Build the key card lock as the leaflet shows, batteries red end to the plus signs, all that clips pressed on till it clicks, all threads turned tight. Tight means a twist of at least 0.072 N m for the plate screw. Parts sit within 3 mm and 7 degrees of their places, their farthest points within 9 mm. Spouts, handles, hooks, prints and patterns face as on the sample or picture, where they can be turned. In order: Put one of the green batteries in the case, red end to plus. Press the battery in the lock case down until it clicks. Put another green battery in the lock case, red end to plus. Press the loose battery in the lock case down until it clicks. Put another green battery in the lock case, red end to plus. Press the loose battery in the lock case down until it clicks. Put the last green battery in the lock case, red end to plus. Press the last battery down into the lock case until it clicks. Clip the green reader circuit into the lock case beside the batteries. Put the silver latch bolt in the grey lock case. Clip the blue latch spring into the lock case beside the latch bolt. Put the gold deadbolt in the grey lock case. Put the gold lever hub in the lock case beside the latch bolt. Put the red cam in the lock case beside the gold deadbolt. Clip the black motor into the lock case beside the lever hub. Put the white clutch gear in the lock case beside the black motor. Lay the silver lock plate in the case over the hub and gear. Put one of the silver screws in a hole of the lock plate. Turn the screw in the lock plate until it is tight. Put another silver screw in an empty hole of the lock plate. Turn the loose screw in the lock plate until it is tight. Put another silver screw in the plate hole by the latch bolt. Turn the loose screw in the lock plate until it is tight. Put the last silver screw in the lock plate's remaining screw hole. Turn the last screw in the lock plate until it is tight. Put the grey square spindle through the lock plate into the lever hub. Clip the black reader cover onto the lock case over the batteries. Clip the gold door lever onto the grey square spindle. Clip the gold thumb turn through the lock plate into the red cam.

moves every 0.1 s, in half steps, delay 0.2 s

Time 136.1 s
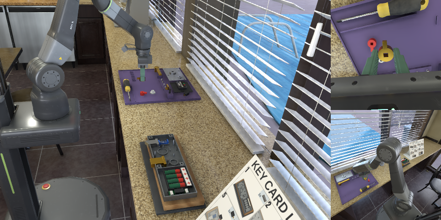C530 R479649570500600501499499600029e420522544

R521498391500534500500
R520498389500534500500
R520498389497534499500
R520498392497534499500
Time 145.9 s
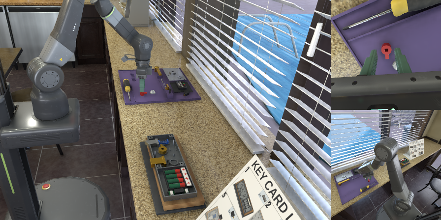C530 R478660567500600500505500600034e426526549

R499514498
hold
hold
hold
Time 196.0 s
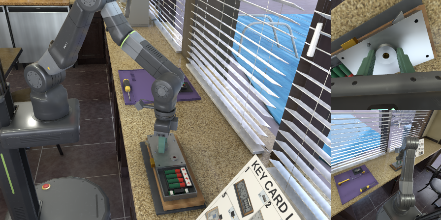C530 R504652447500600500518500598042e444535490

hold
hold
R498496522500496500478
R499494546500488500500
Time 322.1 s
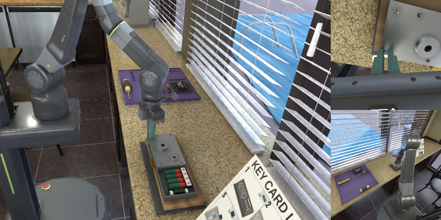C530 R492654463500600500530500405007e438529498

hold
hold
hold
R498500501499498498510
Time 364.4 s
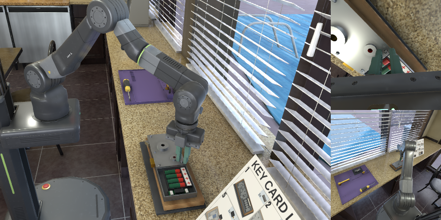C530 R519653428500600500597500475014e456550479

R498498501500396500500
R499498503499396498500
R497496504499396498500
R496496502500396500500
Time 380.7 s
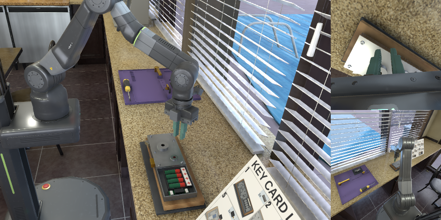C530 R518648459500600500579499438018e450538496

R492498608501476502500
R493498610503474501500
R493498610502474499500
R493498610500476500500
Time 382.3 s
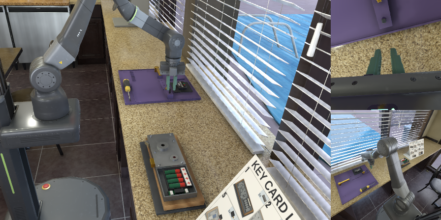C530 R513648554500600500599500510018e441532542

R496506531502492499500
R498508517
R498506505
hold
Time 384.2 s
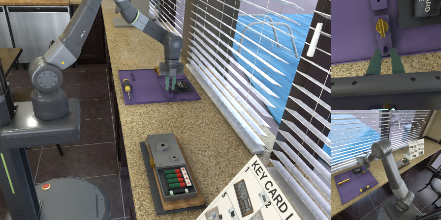C530 R512656564500600500599500516018e444537548

hold
hold
R497498499500500500482
hold
hold
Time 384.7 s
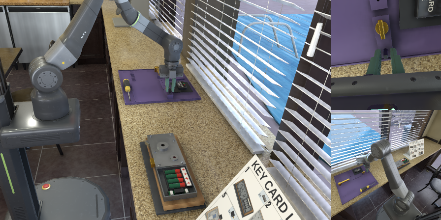C530 R512657564500600500599500516018e445537548

hold
hold
hold
hold
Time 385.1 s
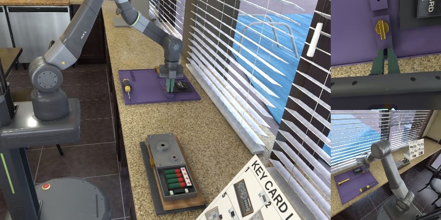C530 R512657564500600500599500516007e445537548

hold
R499484498
R499470498
R497458499
R498454496
R499450489
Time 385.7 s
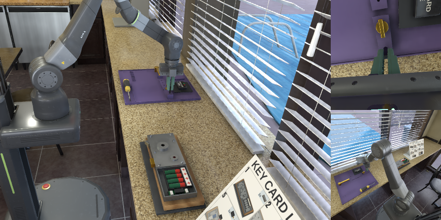C530 R513654564500600500599500516007e443536547

R497452477
R494456451
R491466423500498500500
R491478403
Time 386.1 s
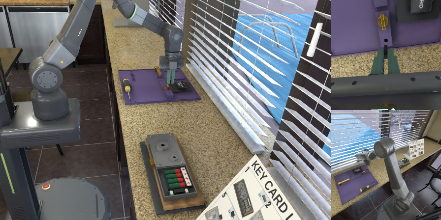C530 R512643560500600500599500516007e438530542

R490490396
R491496394
R491498394498498501500
R488498393
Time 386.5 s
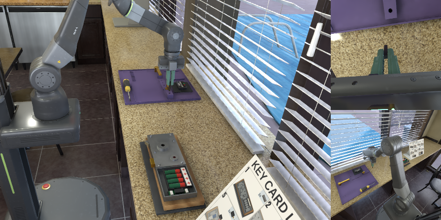C530 R511639540500600501599500517007e435527532

R488498393
R488498393500498500500
R489500395
R489500395
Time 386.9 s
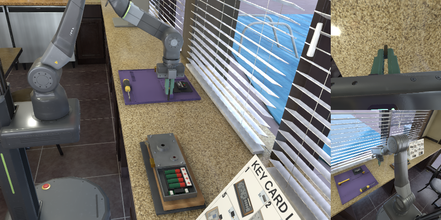C530 R509639516500600500598500518007e435525522

R489498395
R489498395497498499500
R489498395
R489498395
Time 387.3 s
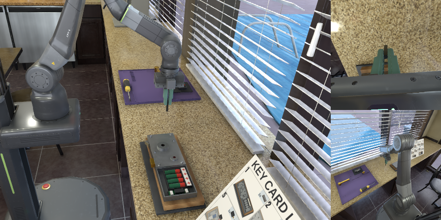C530 R507639496500600501598500518007e435526515

R488498397500498500500
R489498399
R489498404
R491498414
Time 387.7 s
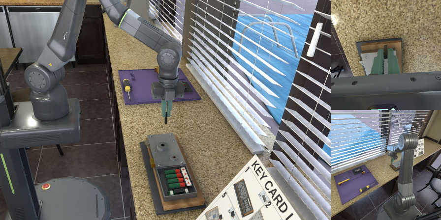C530 R505639471500600501598500520007e437528502

R492498425
R493498440
R493500454
R497504472
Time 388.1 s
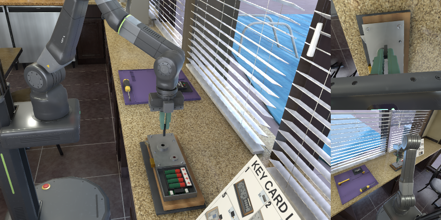C530 R504639452500600501598500520007e439531494

R495508487
hold
R498500501500498500500
hold
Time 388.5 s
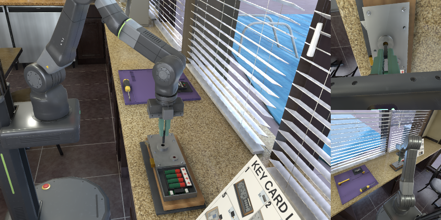C530 R504641447500600500598500520007e440532492

hold
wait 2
R497498504
R496498505
hold
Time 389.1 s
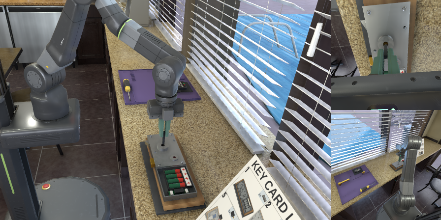C530 R504641447500600500598500521007e440532492

hold
hold
R497502504
R497506504
R498510501
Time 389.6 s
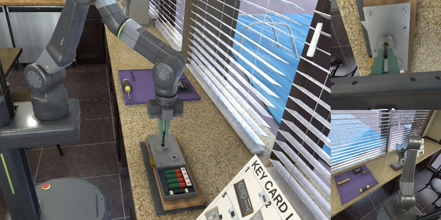C530 R504641447500600500598500521007e440532492

R498514501
R496518502499498498500
R496518502
R498516501
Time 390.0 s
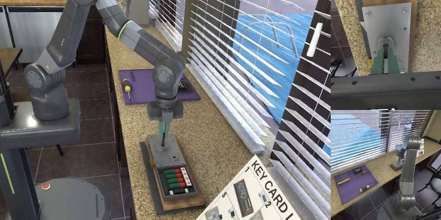C530 R504644447500600500598500521007e441533492

R498514501
R498508501
hold
hold
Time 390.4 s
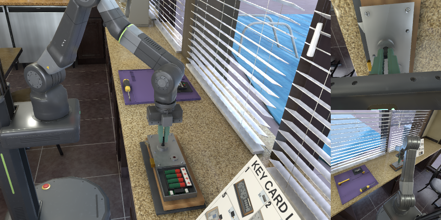C530 R504647447500600500598500522007e443534491

R496504502
R496512502
R498514501
R498510501
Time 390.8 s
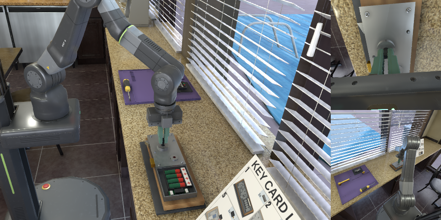C530 R503649447500600500598500522007e443534491

hold
hold
hold
R499498503500500500510
R499498503500500500505
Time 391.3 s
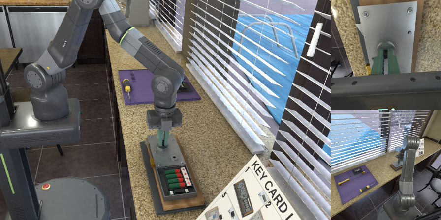C530 R503651447500600500598500522007e444535490

hold
R496498502
hold
hold
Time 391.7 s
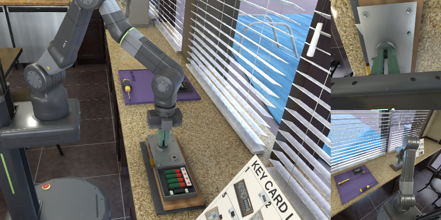C530 R504651447500600500598500522012e444535490

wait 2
R498476501
R498460501
R496468502
R498488501
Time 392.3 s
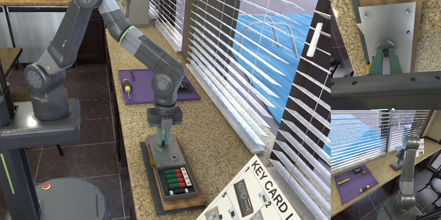C530 R504647447500600500598500522012e442533491

hold
hold
R500494521500500500540
R505488543500500500540
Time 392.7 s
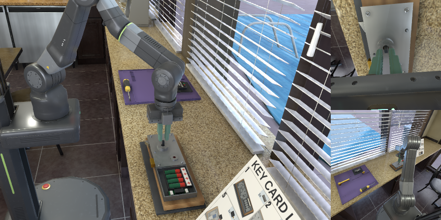C530 R504645447500600500598500522012e442533491

R510488570500502500540
R512494586500502500533
R515498601
R517498609
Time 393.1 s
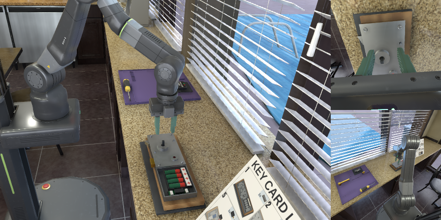C530 R505644458500600500598500521054e441531496

R517498613
R516498611
R518498610
R518498610500502500500
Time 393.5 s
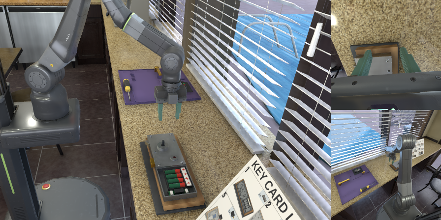C530 R510644484500600500598500521055e440529509

R516498611
R516498611
R518500610502500499500
R518500610
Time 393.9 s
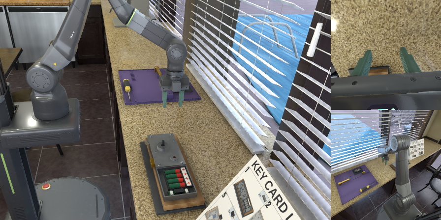C530 R514644508500600499598500520055e441529520

R518498610
R518498610
R518498610
R518498610502502499500
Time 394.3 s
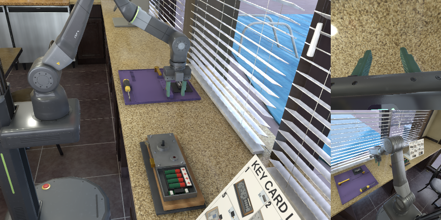C530 R518644529500600500598500520055e442530528

R518498610
R517500609
R517500609
R517500609
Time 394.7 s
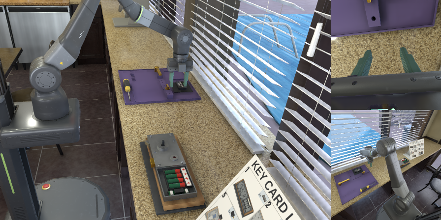C530 R522644556500600500598500519055e445535542

R519502608500502500500
R518508602
R515522587
R510534570
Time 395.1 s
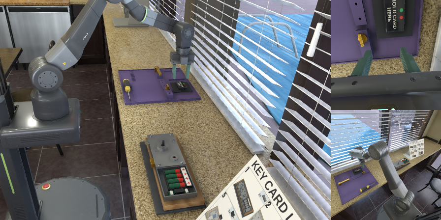C530 R526645580500600499598500518055e448543554

R506542545
R503542523
R500534509
R499524503
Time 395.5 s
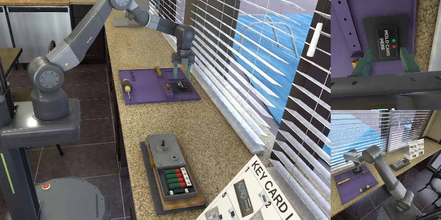C530 R528653591500600499598500518055e452550562

R499512498
hold
hold
hold
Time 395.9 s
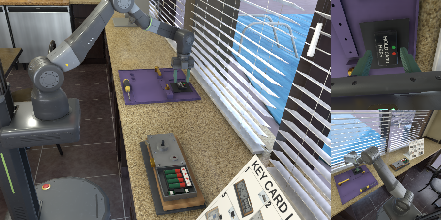C530 R528657592500600500598500518055e453552562

hold
hold
R500498496
R499498494
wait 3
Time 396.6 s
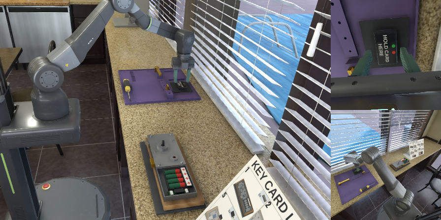C530 R528657591500600500598500518055e453552562

R500508500
R500520500
R499526498
R499524498
R499520498
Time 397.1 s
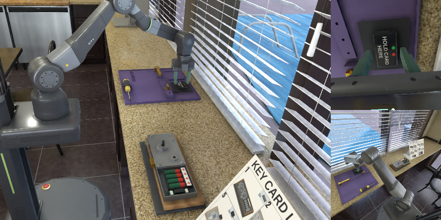C530 R529661591500600500598500518055e454553563

R499514498
hold
hold
hold
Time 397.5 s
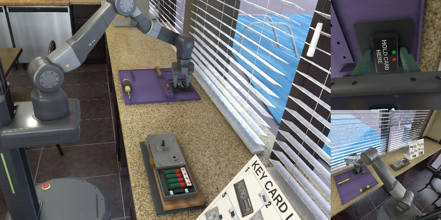C530 R529664591500600500598500518055e455555563

R499500498500500500460
R499500498500500500460
R497498499500500500460
hold
R499498498502500499490
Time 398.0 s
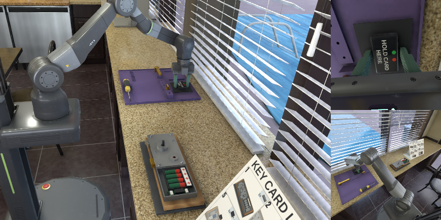C530 R529664591500600500598500518045e455555564

R498498496502500499490
R498498496500500500490
hold
hold
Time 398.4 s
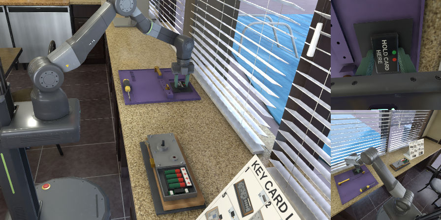C530 R528664591500600500598500518045e455555563

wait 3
R499484498
R499470498
R498454496
R497442490
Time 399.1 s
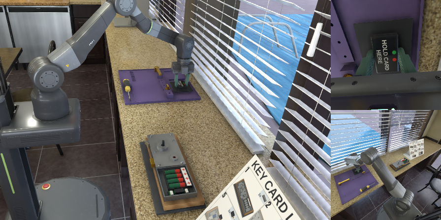C530 R529661591500600500598500518045e455554563

R497430472
R495424453
R492436425
R489458404
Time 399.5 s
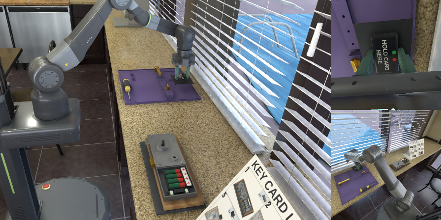C530 R528649587500600500598500518045e451549560

R490478392
R489492390
R489498390
R489498390500498500500
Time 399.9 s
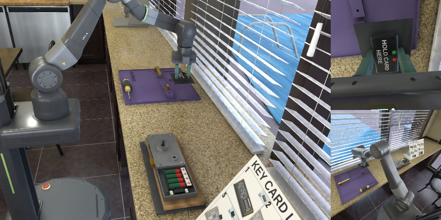C530 R527642567500600500598500518045e447540549

R489498390
R486498389
R487498391
R489498390
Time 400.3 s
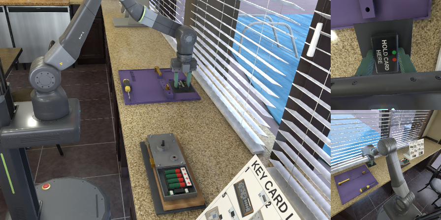C530 R524642540500600501598500519045e446534534

R489498390
R489498390
R489498390
R487498391
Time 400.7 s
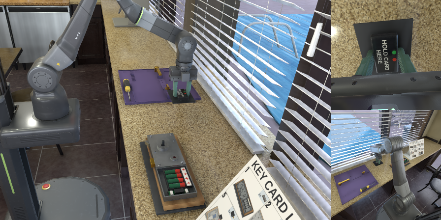C530 R523642516500600501598500519045e445532524

R487498391
R488498393498498501500
R488498393
R488498393
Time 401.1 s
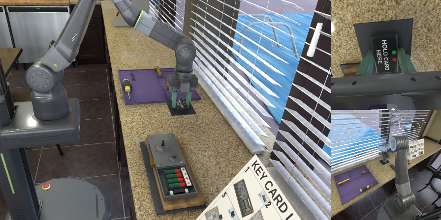C530 R521642492500600501598500520045e446532513

R487498391
R487498391
R490498392
R488498393
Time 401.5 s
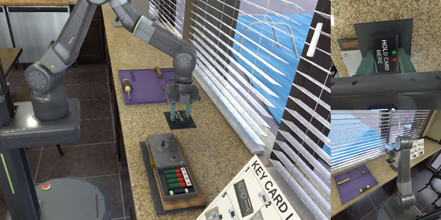C530 R519642469500600501598500520045e447534502

R488498393
R488498393
R488498393
R488498393
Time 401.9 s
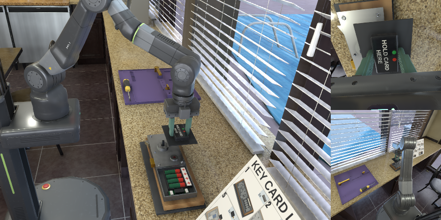C530 R517642445500600501598500520045e449539490

R487500396499498498500
R488502402
R490508413
R491516428
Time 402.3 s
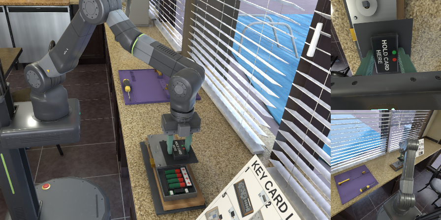C530 R515642422500600501598500521045e451546478

R493526449
R496530468
R497528486
R498520496
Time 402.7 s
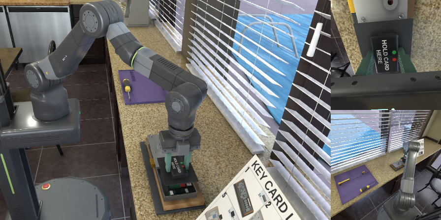C530 R514648410500600500598500521045e453553470

R496510502
hold
hold
hold
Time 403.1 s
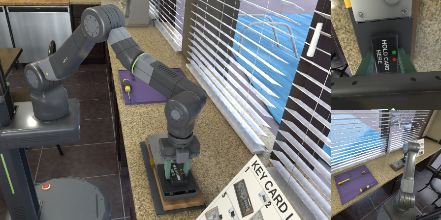C530 R514651409500600500598500521045e454554469

hold
hold
R497498504
R498498505
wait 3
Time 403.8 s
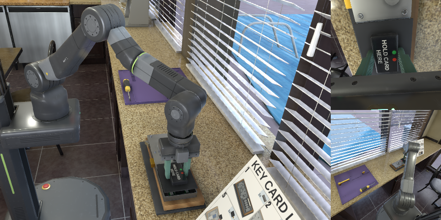C530 R514651410500600500598500521045e454554469

R496500500
R497504499
R497508499
R498510501
R496508502
R497508504
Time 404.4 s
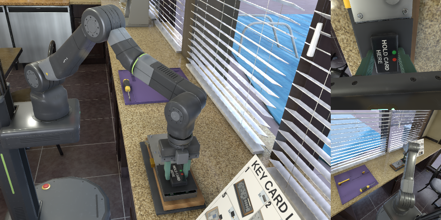C530 R514652409500600500598500521045e454554469

hold
R498500501
hold
hold
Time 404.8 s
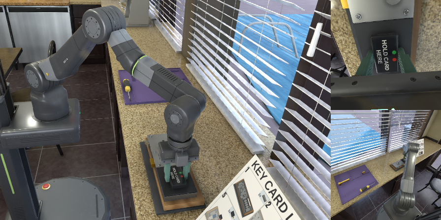C530 R514654409500600500598500521045e454555469

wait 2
R496508502
R496516502
R496524502
R496532502
R496536502
